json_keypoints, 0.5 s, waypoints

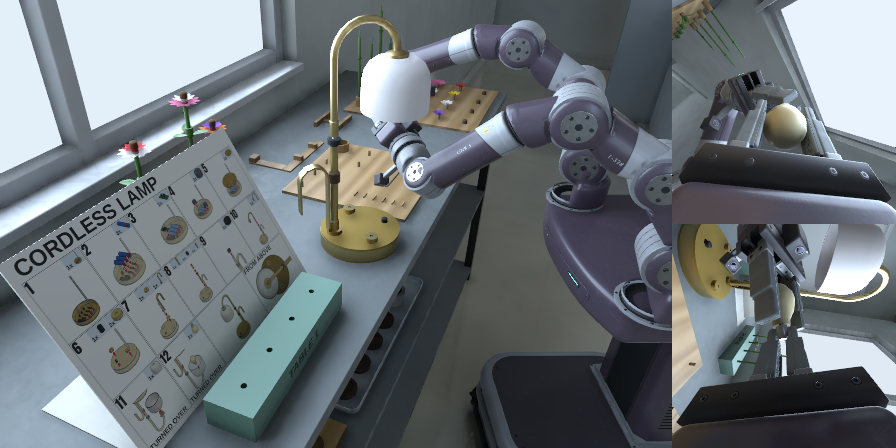R 557 -182 1012, 42 91 -6, -26 18 95, 13. L 542 -156 1006, 32 -91 25, 70 41 59, 46. Base. Camera 637 920 1421, 0 -84 -55, -100 0 0
{"right": {"points": [506.4, -290.3, 1019.1, 561.0, -184.6, 996.6, 552.5, -178.7, 1027.4]}, "left": {"points": [503.2, -46.3, 975.8, 565.1, -142.4, 1025.1, 519.2, -169.2, 986.5]}, "base": [0.0, 0.0, 0.000]}

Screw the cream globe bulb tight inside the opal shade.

{"right": {"points": [505.5, -289.2, 1019.0, 561.9, -184.8, 989.8, 549.8, -176.3, 1033.9]}, "left": {"points": [502.8, -46.5, 976.1, 563.3, -143.1, 1024.4, 520.8, -168.4, 988.5]}, "base": [0.1, -0.2, 0.000]}
